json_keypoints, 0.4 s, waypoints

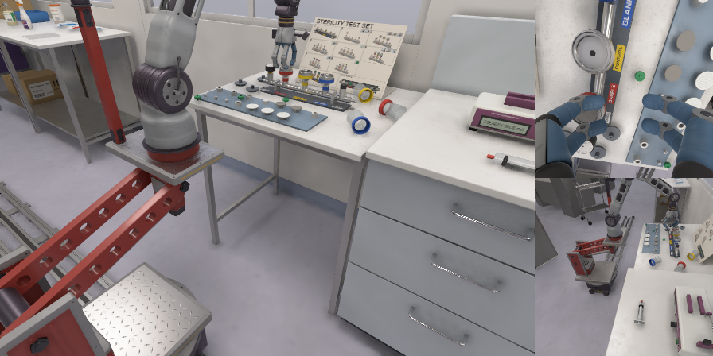R 837 -53 988, 0 0 -100, -97 -24 0, 46, tips 19 -31 130, 18 31 130, -18 31 130, -18 -31 130. Base. Camera -240 -769 1316, 67 50 -55, 60 -80 0
{"arm": {"points": [837.8, -53.7, 1107.8, 869.1, -45.2, 987.7, 805.2, -61.0, 987.9], "thumb": [18.8, -31.2, 129.9], "index": [18.4, 30.7, 130.3], "middle": [-18.4, 31.2, 130.3], "ring": [-18.4, -30.8, 130.3]}, "base": [0.0, 0.0, 0.000]}

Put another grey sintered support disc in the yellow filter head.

{"arm": {"points": [731.4, -112.4, 1065.9, 761.2, -99.6, 945.7, 699.8, -125.0, 946.2], "thumb": [18.8, -31.4, 129.9], "index": [18.4, 31.1, 130.3], "middle": [-18.4, 31.6, 130.3], "ring": [-18.4, -31.2, 130.2]}}
